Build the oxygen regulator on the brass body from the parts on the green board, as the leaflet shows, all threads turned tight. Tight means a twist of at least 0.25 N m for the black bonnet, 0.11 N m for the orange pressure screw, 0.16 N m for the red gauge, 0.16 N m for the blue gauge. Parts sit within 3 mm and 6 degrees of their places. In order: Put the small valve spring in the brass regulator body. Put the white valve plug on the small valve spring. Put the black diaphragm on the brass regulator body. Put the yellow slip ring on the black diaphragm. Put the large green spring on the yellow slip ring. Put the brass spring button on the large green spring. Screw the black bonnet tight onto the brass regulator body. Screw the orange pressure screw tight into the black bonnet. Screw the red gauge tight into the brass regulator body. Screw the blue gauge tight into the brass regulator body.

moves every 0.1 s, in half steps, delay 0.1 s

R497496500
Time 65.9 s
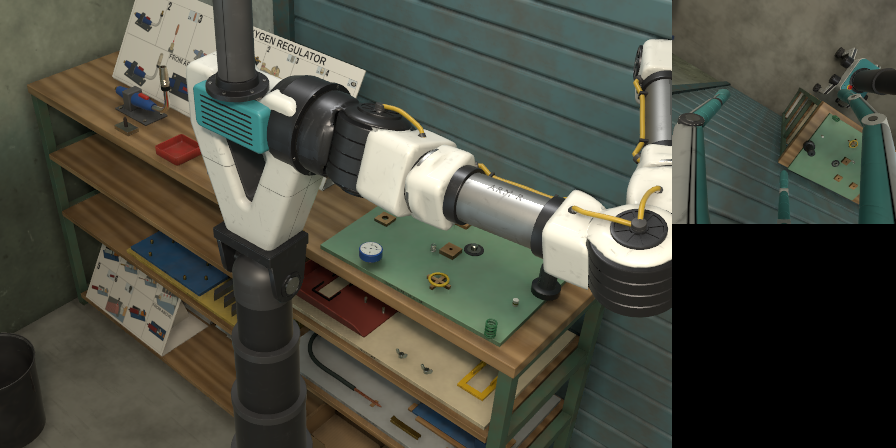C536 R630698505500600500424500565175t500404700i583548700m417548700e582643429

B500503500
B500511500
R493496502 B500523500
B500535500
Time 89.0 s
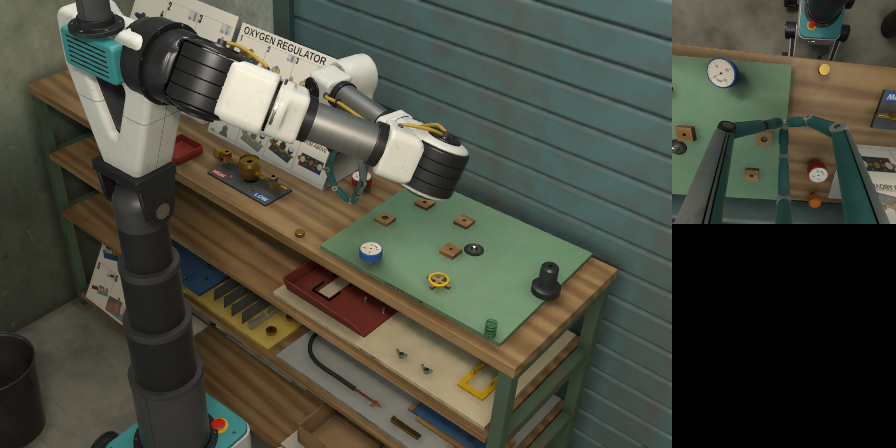C536 R512760632500600500462500592007t500491699i509506699m491505699e542685546

R387486593
R384486593
R384486593t500509497i487491494m514493494
R384486593
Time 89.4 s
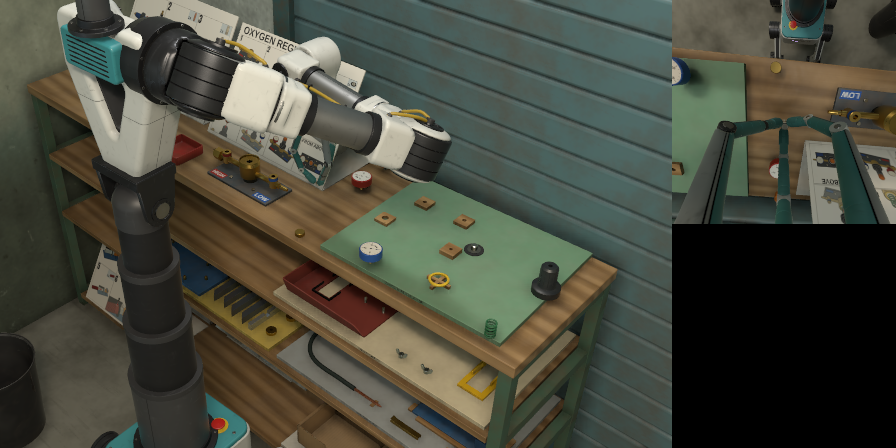C536 R494758647500600500462500593007t500491699i509506699m491505699e537691568

R384486593
R385486592
R385488592
R385488592
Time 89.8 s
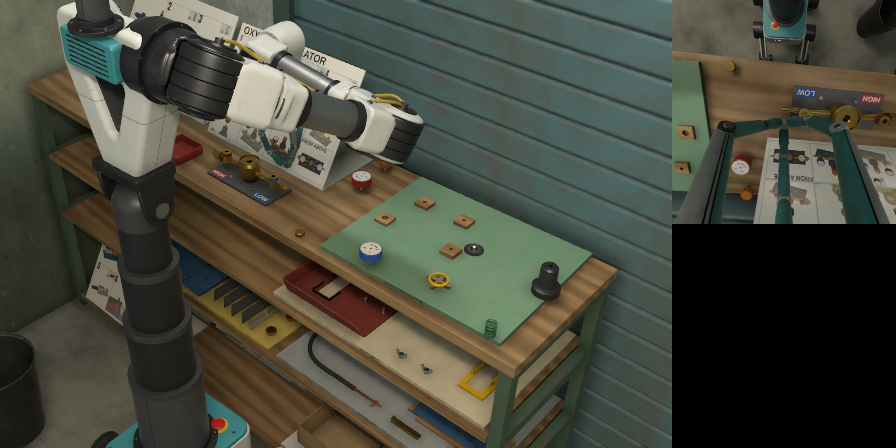C536 R475756663500600500462500593007t500491699i509505699m491505699e527694589

R391494588e423496603
R412514570
R440534546
R468542523
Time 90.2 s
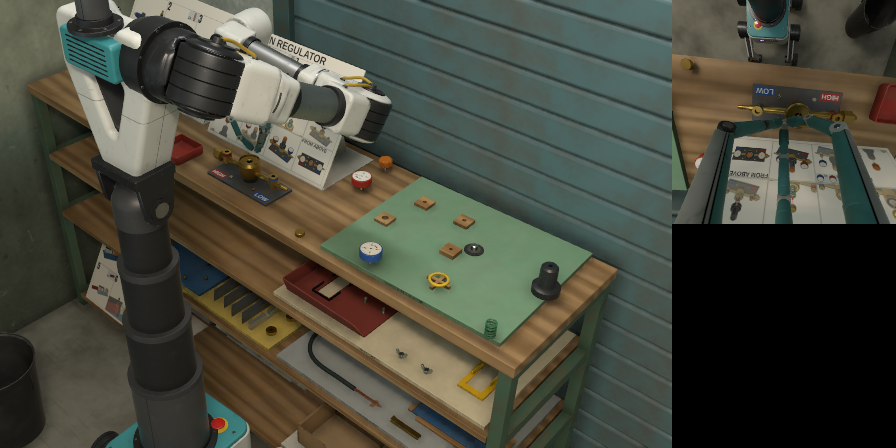C536 R458756677500600500462501593007t500491699i509505699m491505699e514694607

R485532508
R496518502
R497508500502500501500
hold
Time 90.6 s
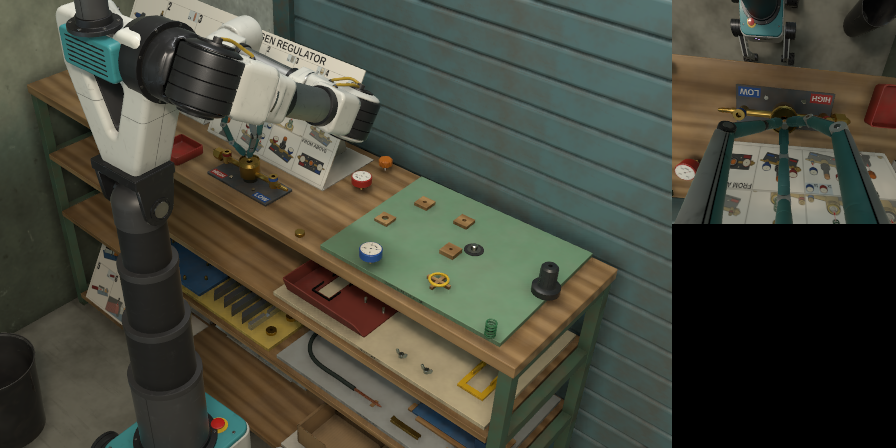C536 R454761680500600500462500592007t500491699i509505699m491505699e511697609

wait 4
R498498499
R498500499
hold
hold
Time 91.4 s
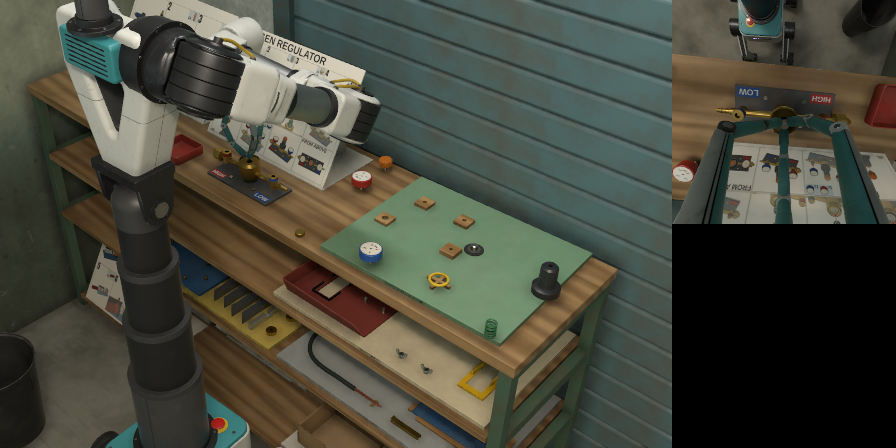C536 R454762680499600500462499593007t500491699i509505699m491505699e511697608

hold
R497502500498500499500
R499506502
R499508502
R497510500
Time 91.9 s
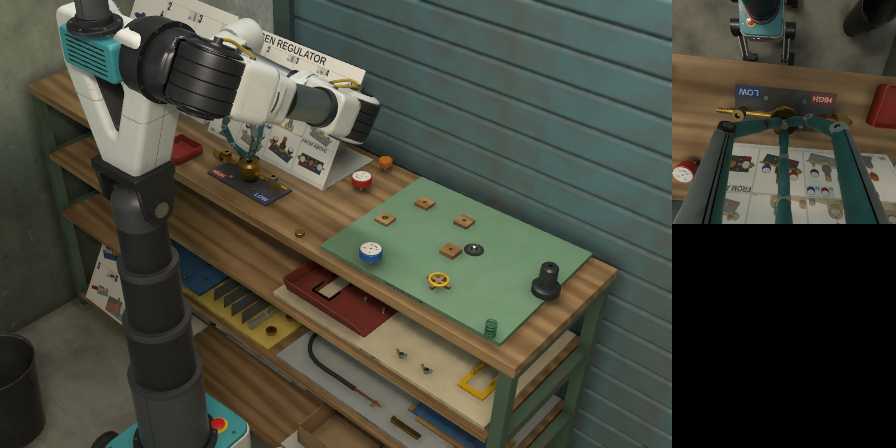C536 R454763680500600500462500593007t500491699i509505699m491505699e511697609

R497510500
R498510499
hold
hold
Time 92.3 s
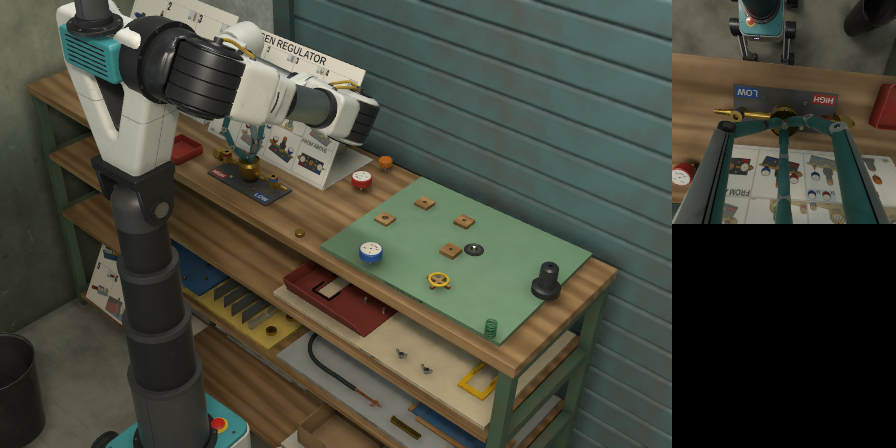C536 R454765680500600500462500592007t500491699i509505699m491505699e510698608

R497500500
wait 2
Rt500504498i493496497m507496497
Rt500499500i500500501m500500501
Ri501500500m499501500
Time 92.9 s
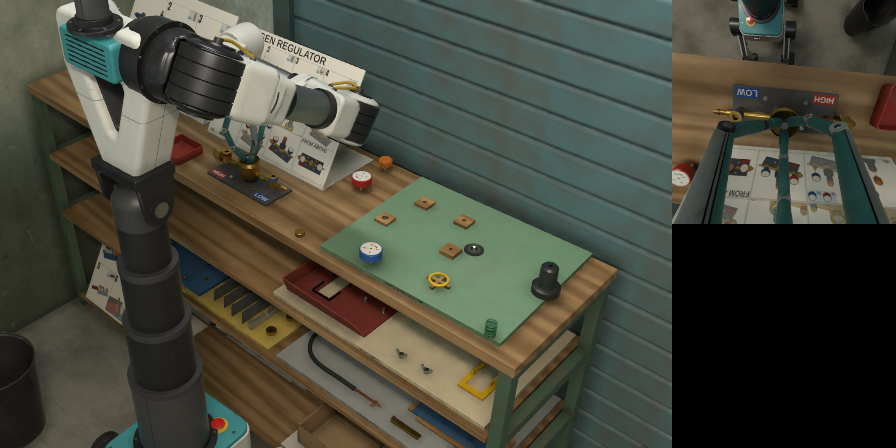C536 R454765680500600500462500592008t500490699i510506699m491505699e510698608

Rt500499500i501501500m499501500
Rt500498500i501501499m498501499
Rt500497500i502501500m498501500
Ri502501500m498501500
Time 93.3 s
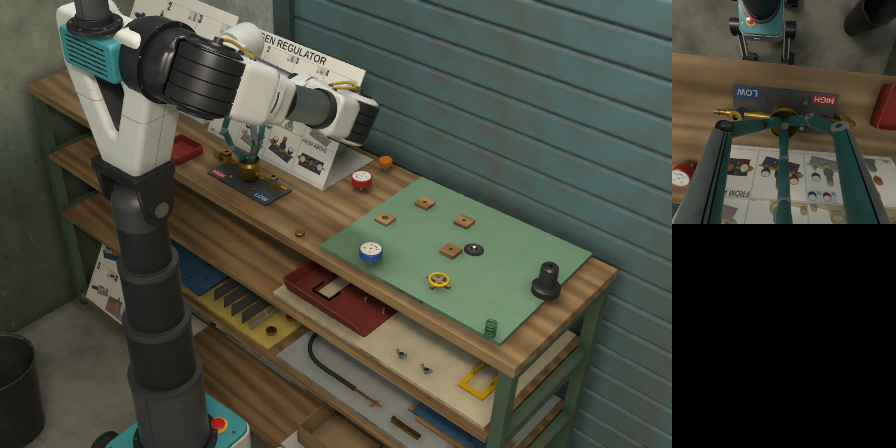C536 R454765680500600500462500592012t500488699i511507699m489506699e510698608

Rt500498500
Rm499501500
hold
Rt500499500
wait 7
R503480497501502498500t500495500i505503500m495503500
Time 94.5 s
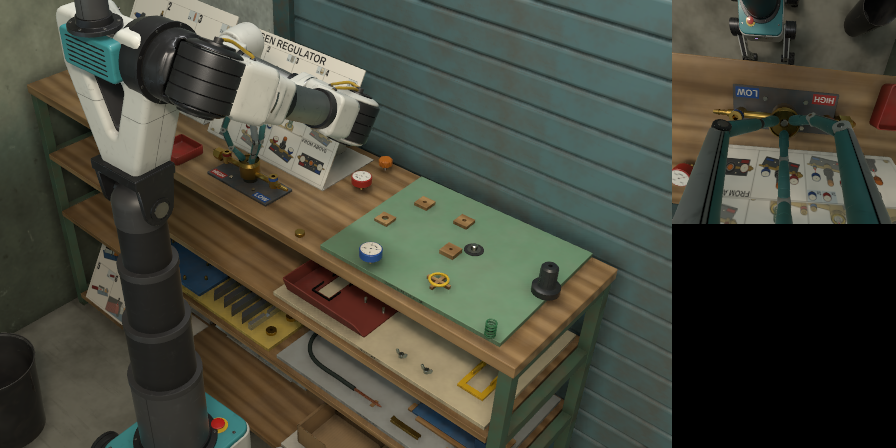C536 R454765680500600500462500592017t500485699i513508699m487507699e510698608

R513462490501504498500
R543460474500506500500
R574470456500510500500
R600484438500512500500
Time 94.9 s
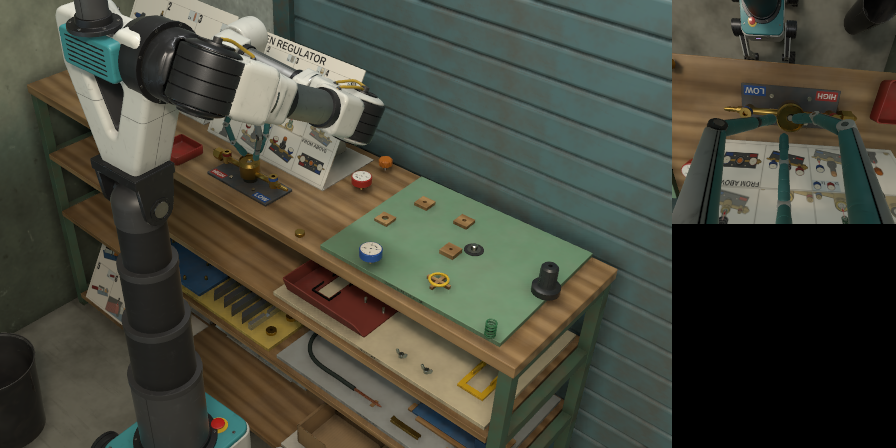C536 R458760678500600500464500593028t500480699i518510699m482510699e513697607

R614492431500512500500
R619496428498512499500
R622498428498512499500
R622498428498512499500e565476393
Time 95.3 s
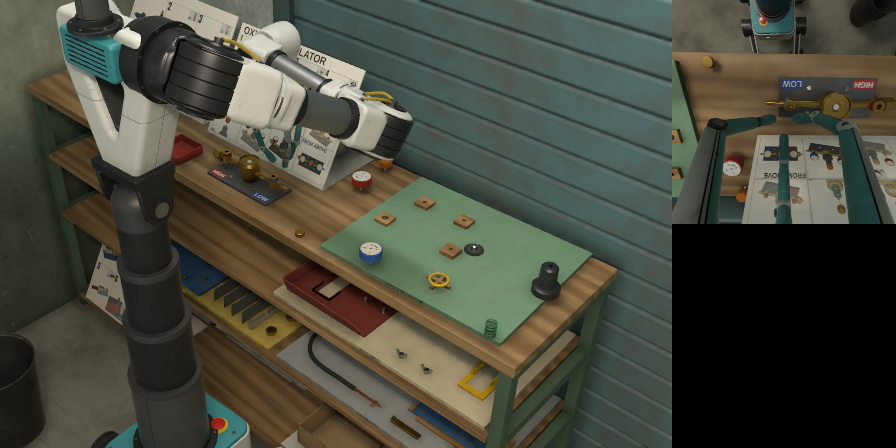C536 R477759667500600501471500596028t500480699i518511699m482510699e525696592

R622498428498512499500
R622498428500512500500
R622498428500512500500
R620498426500512500500
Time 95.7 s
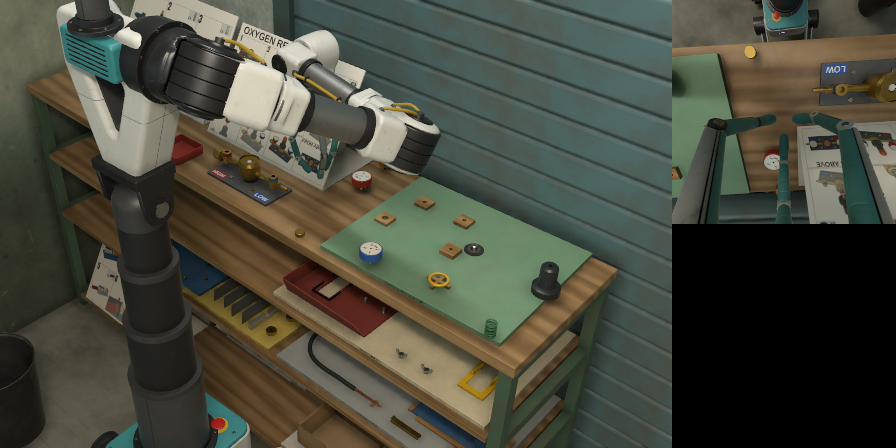C536 R498759655500600500478500597028t500480699i518511699m482510699e535692574

R620498429498512499500
R622498428498512499500
R622498428500512500500
R622498428500512500500
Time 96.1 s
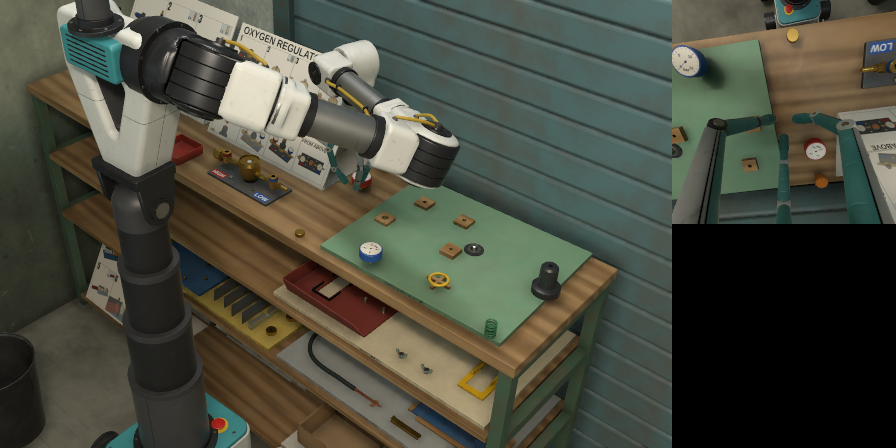C536 R519759643500600500484500599028t500480699i518511699m482510699e540687557

R622498428500512500500e514460409
R622498428498512499500e510458417
R622498428498512499500
R622496428500512500500
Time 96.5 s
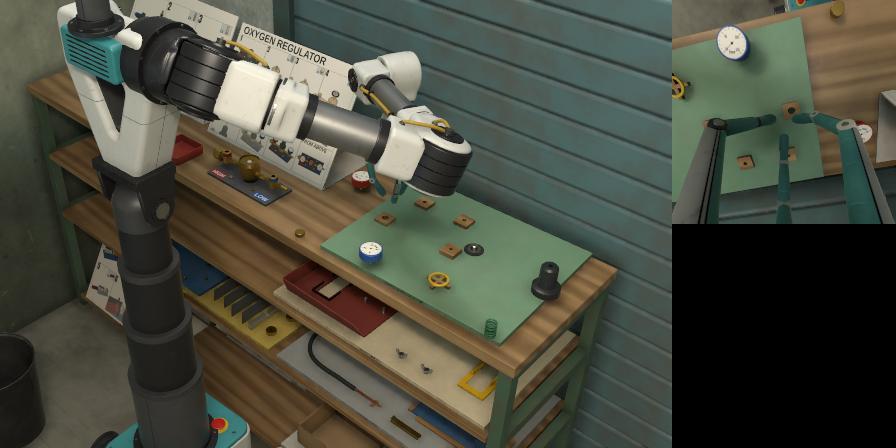C536 R539760631500600500491500600028t500480699i518511699m482510699e543681541

R622496428500512500500
R622496428501514498500
R622498428498514499500
R620500429500512497500
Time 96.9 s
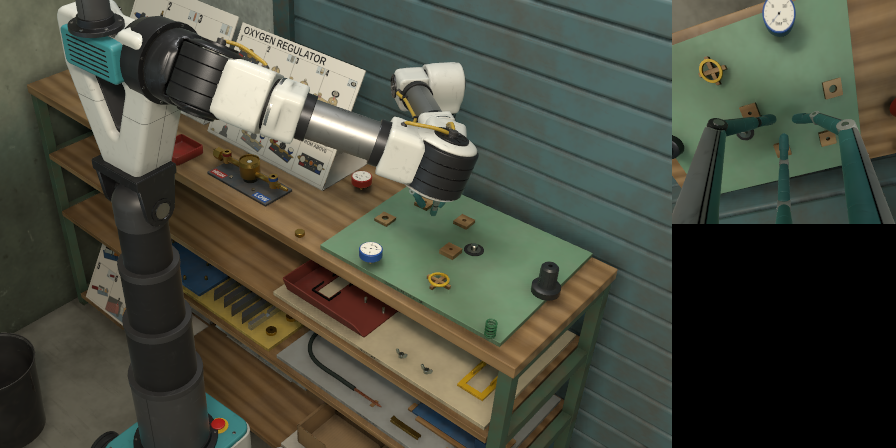C536 R560760619500600500498500600028t500480699i518511699m482510699e543676531

R614506431500512500500
R587526448500510500500
R555546466501508498500
R524550484
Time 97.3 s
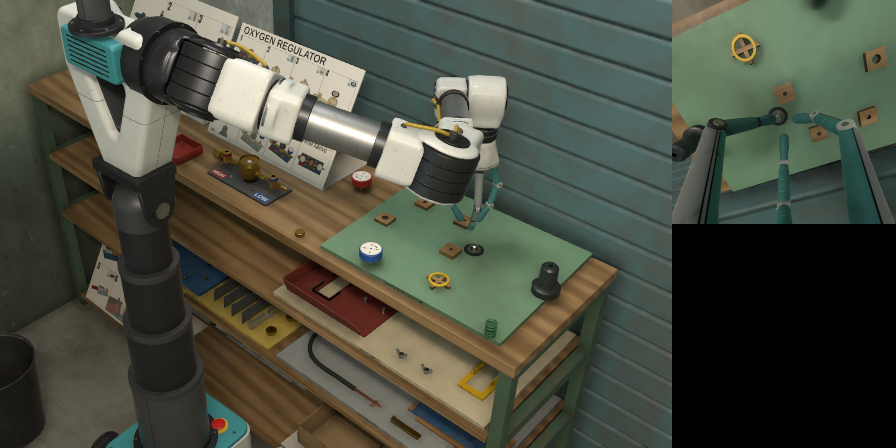C536 R578762609499600500505500600028t500480699i518511699m482510699e543674525

R508540494500504497500
R500522497
hold
R497502500
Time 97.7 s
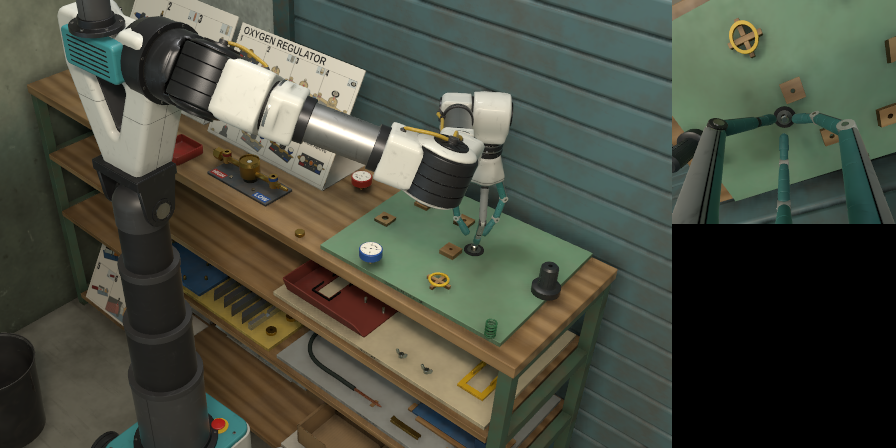C536 R580769608500600500507500600028t500480699i518511699m482510699e542676526

hold
hold
hold
R497508500
R496520502e502504510
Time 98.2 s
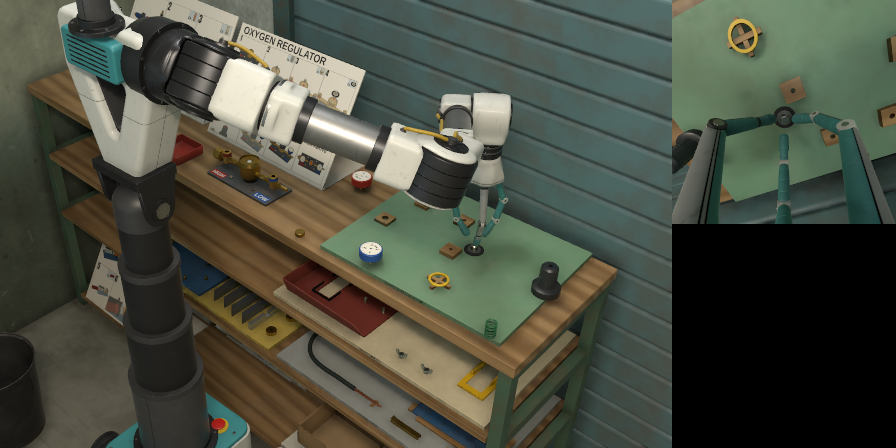C536 R580769608500600500507500600028t500480699i518511699m482510699e542676526

R496530502
R496530502
R497524500
R496518499
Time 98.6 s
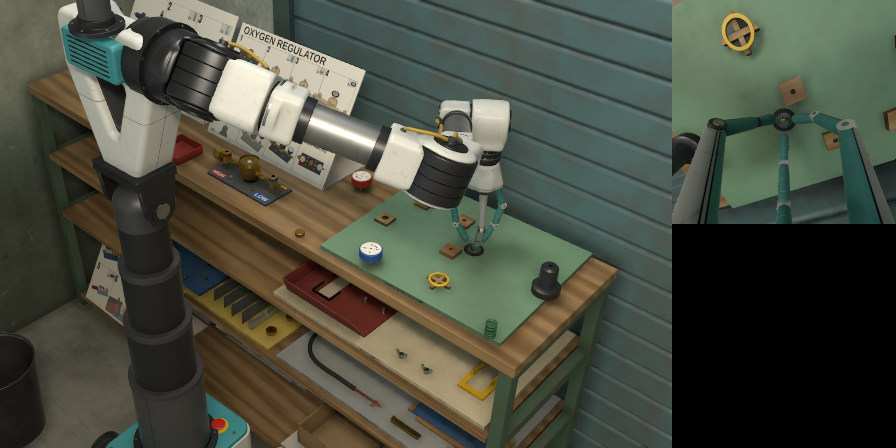C536 R580774608500600500507500600028t500480699i518511699m482510699e542677527

hold
hold
hold
hold
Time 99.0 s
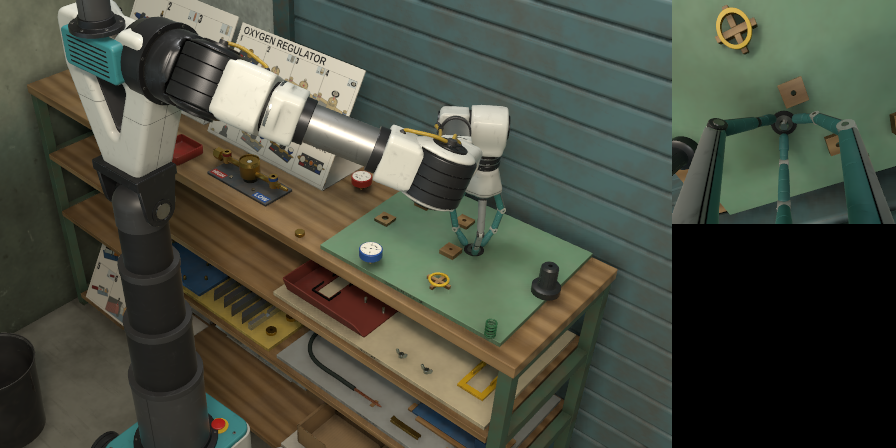C536 R580776608500600500507500600028t500480699i518511699m482510699e542678527

Rt500502500i498499500m502499500
Rt500504500i496498500m504498500
Ri496498500m504498500
Rt500504500i496498500m504498500
Rt500504500i496498500m504498500
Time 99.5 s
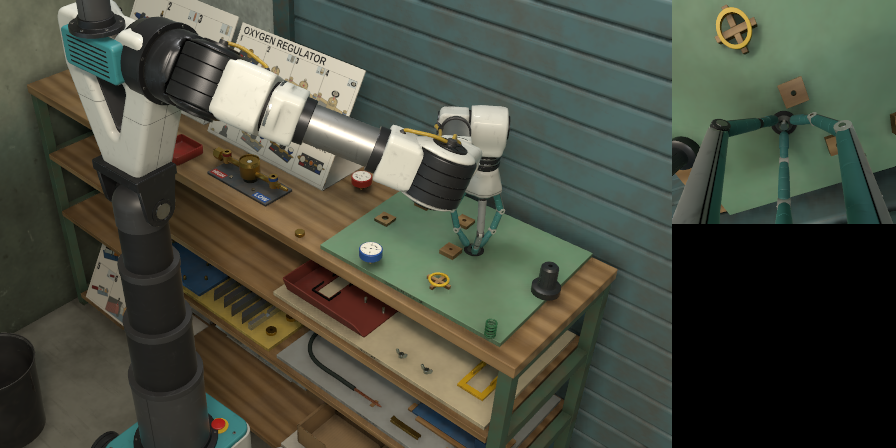C536 R580776608500600500507500600020t500484699i514508699m486508699e542678527

Ri496498500m504498500
Rt500504500i496497500m504497500
Ri496497500m504497500
Rt500501500i498499499m502498499
R497498500t500504498i493496497m508496497
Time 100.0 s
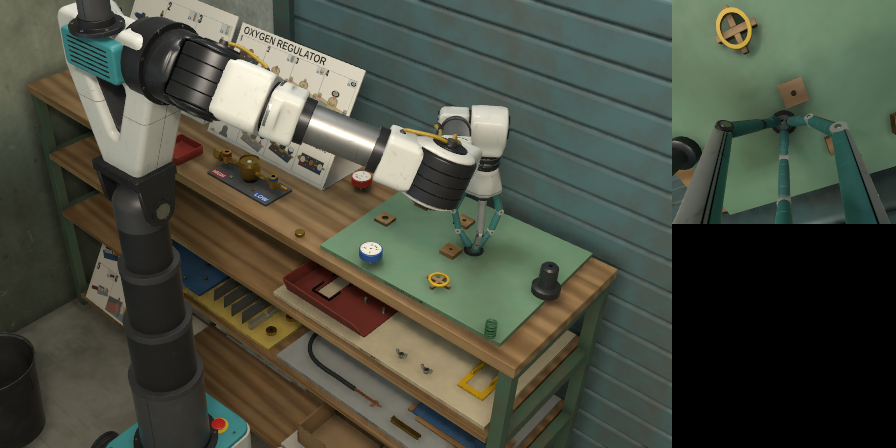C536 R580776608500600500507500600012t500488699i511506700m489506700e542678527

Rt500509496i488493494m513493494
Rt500510496i486492494m514492494
R497494500
R497476500
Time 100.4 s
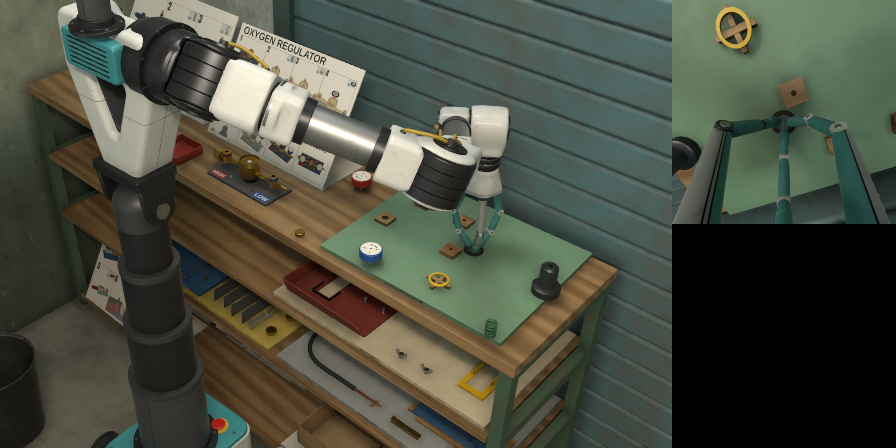C536 R580776608500600500507500600010t500488698i510506699m491506699e542678527

R489456504
R462446520
R428448539
R400458556
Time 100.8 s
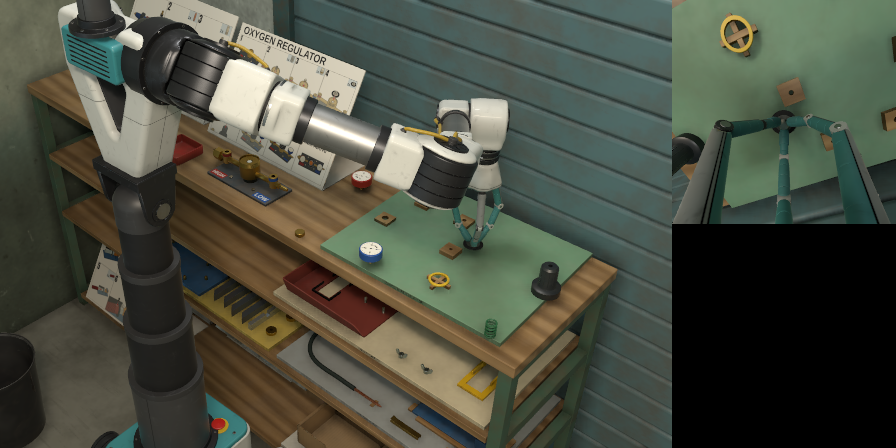C536 R578772609500600500507500600010t500488698i510506699m491506699e542677526

R383470566
R374478571
R371482572e502518544
R371482572
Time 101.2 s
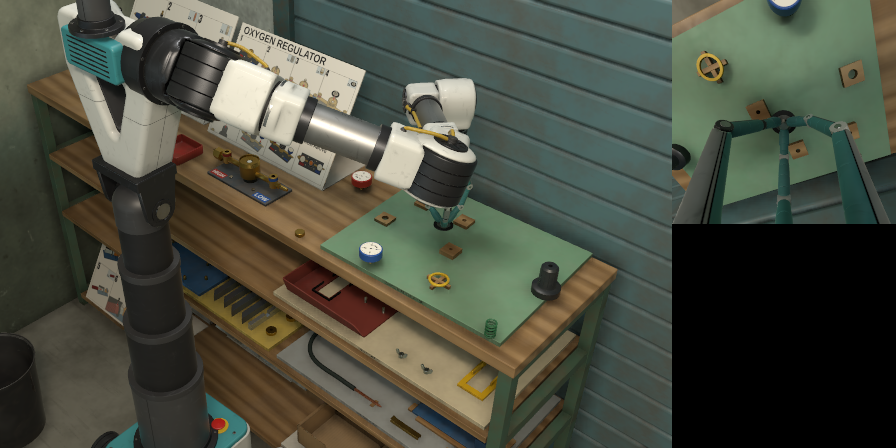C536 R561766619500600500507500600009t500488698i509506699m491506699e542678530

R371482572
R370482570
R371482572
R370482573
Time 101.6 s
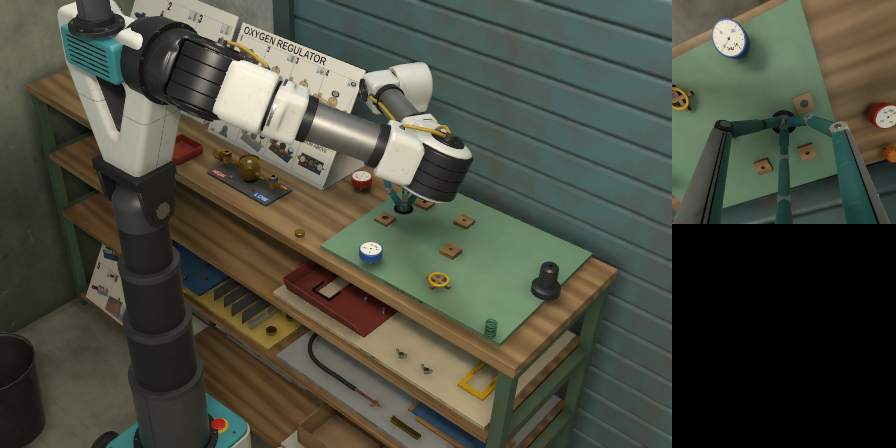C536 R540764631500600500507500600009t500489698i509506699m491506699e542682540

R371482572
R371482572e486526591
R371482572
R371482572
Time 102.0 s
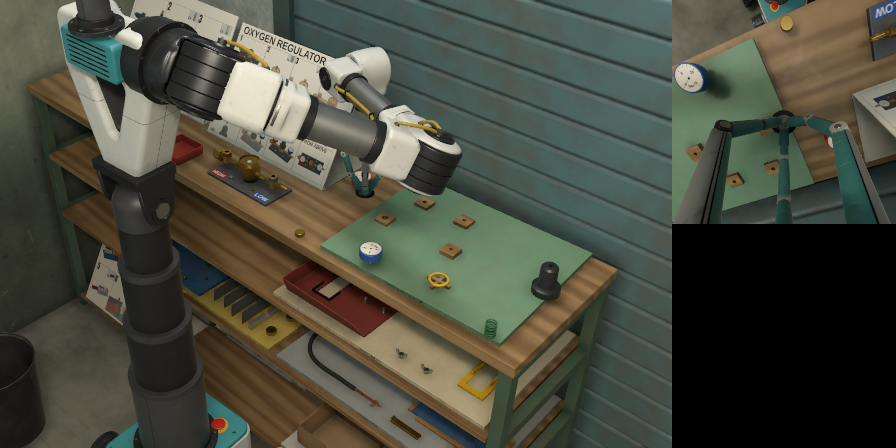C536 R519761643500600500507500600009t500489698i509506699m491506699e540688554

R371484572
R371482572
R371482572
R371482572
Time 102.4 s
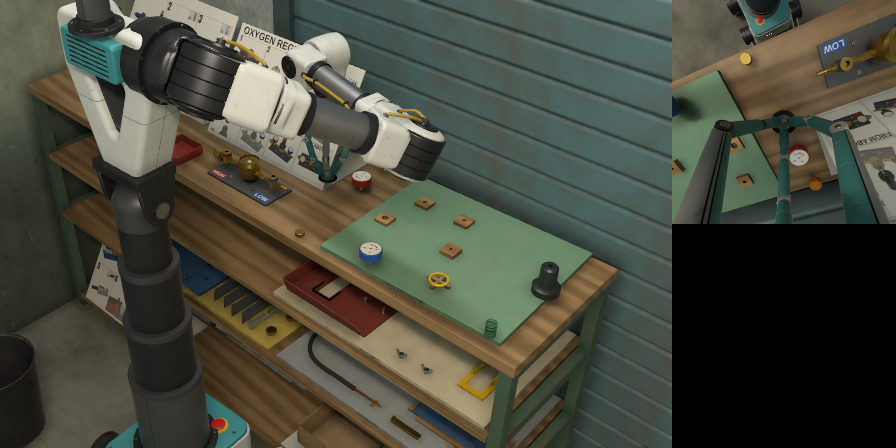C536 R499759655500600500507500600009t500489698i509506699m491506699e535693572

R371484572
R371484572e438510607
R371482572e442488608
R371482572e444470610
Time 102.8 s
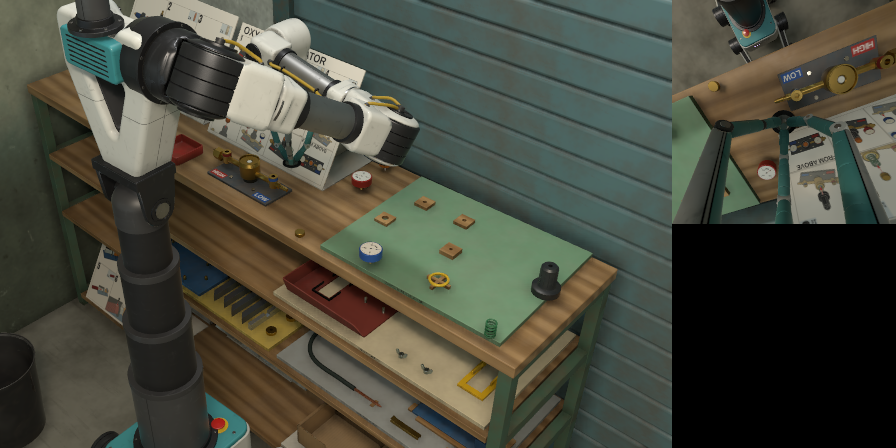C536 R478756667500600500507500600009t500489698i509506699m491506699e525696590

R378488567e439474600
R404512552
R435534534502498501500
R465540517
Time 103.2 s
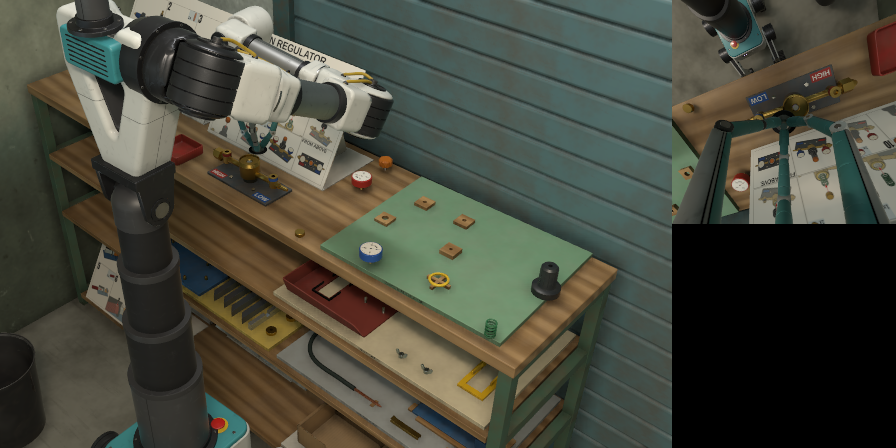C536 R460755677500600500507500600009t500489698i509506699m491506699e515693608

R484532507
R494518500
R497508500
hold
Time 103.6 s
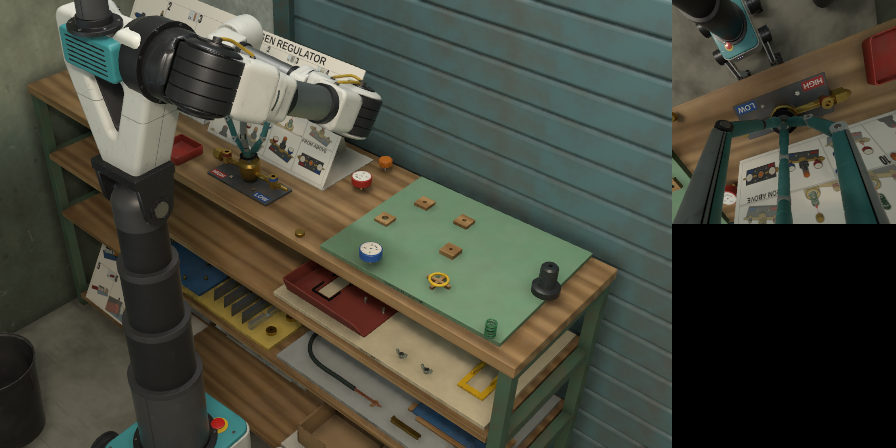C536 R454761680500600500506500600009t500489698i509506699m491506699e512695609

R497500500
hold
hold
R497502500
R497506500498502499500
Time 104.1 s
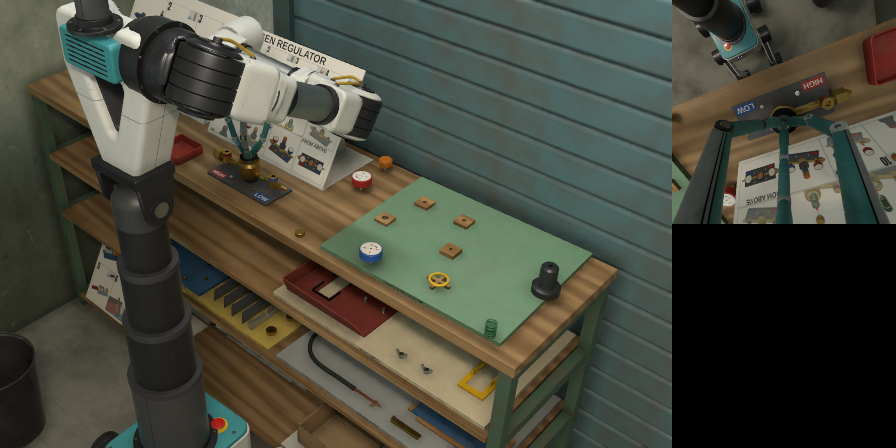C536 R454761680500600500506500600009t500489698i509506699m491506699e512696609

R499508502
R497510500
R497510500
R497510500
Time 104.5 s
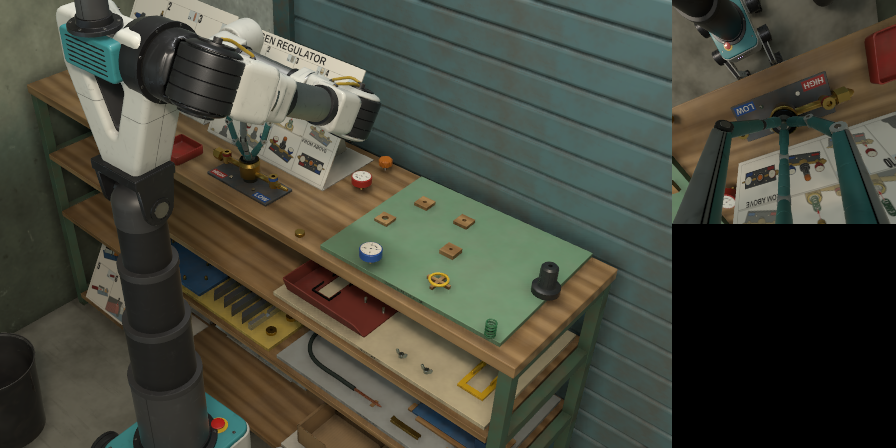C536 R454763680500600500507500600009t500489698i509506699m491506699e511696609

R497506500
hold
hold
hold
Rt500507498i491494496m510494496
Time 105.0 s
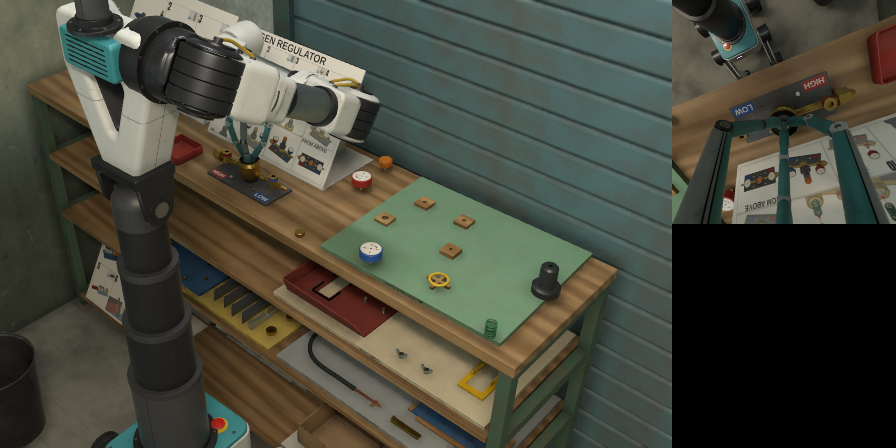C536 R454764681500600500507500600009t500489698i509506699m491506699e511697609

Rt500502500i497498499m503498499
Rt500499500i501500500m499500500
Rt500499500i501501500m499501500
Rt500498500i501501500m499501500
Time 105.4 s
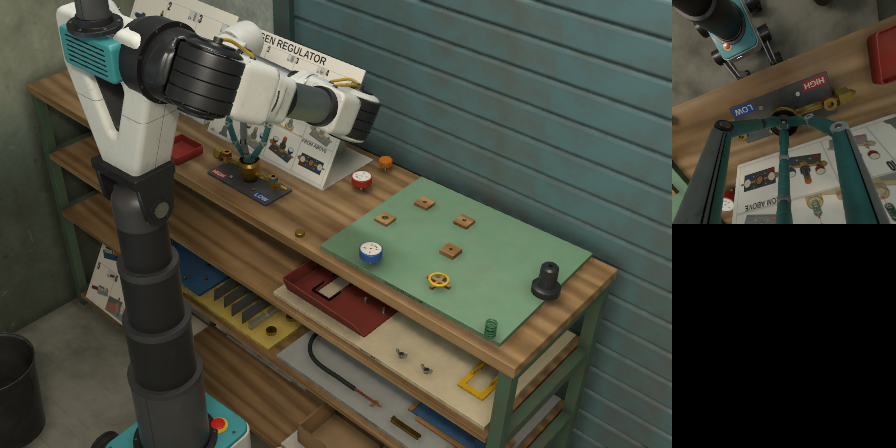C536 R454764681500600500507500600013t500487699i511506699m489506700e511697609

Rt500498500i502501500m498501500
hold
Ri502501500m497502500
Rt500499500i502501500
Rt500498500
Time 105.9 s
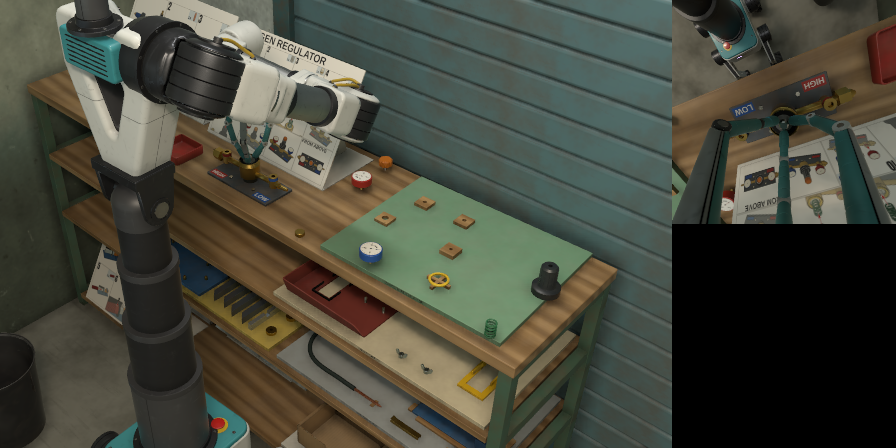C536 R454764681500600500507500600018t500485699i513508699m487508700e511697609

Rm499500500
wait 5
Rt500500501
hold
R498490499t500494500i505503500m495503500
R498470499t500489500i510506500m490506500
R512456486t500485500i514508500m487508500
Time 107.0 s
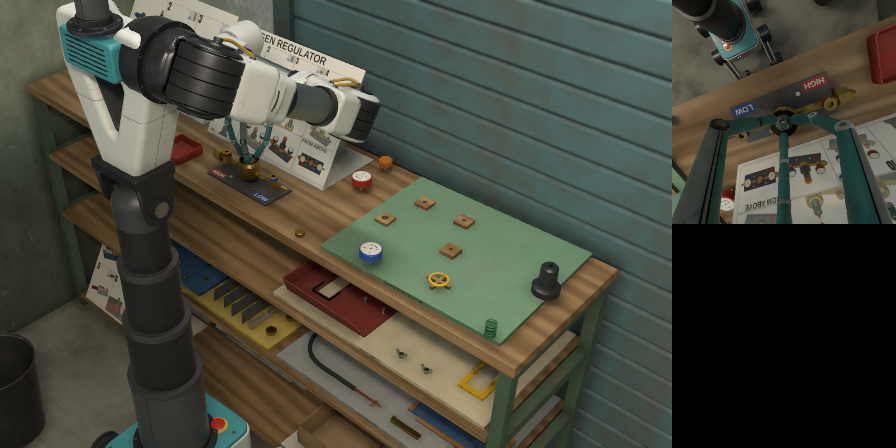C536 R454764680500600500507500600028t500479700i517510699m482510700e511697609

R538454461500498500500t500489500m490506500
R566466435
R587480413500498500500e581486411
R596494403
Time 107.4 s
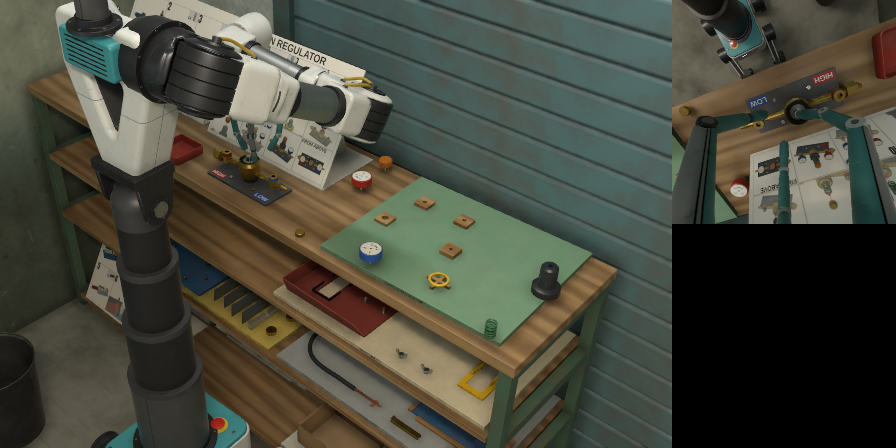C536 R459758676500600500507500600055t500466700i529517699m471517700e517694604

R598500400498498499500
R599502398498498499500
R601502399498496499500
R601502399
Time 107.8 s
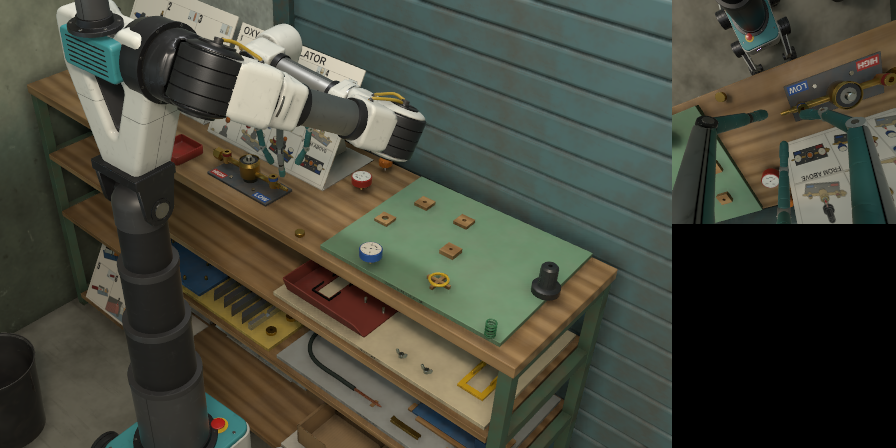C536 R478757657500600500505500600056t500465700i530517699m470517700e530693586

R601502399
R600502398
R601502399500498500500
R601502399e530452360
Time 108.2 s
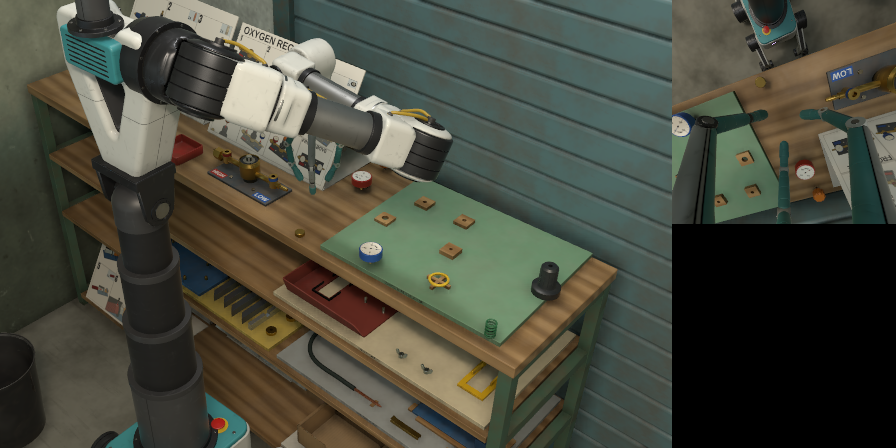C536 R493758643500600500504500600056t500465700i530517699m470517700e539689564

R601502399498498499500
R599502398498498499500
R601502399498496499500
R601502399
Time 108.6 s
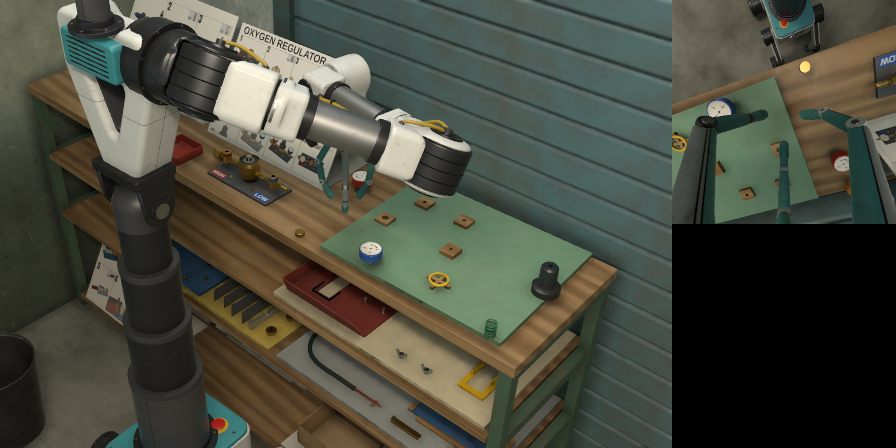C536 R513759624500600500503500600056t500465700i530517699m470517700e543682541

R601500399
R601500399500498500500
R599502398
R601502399500498500500
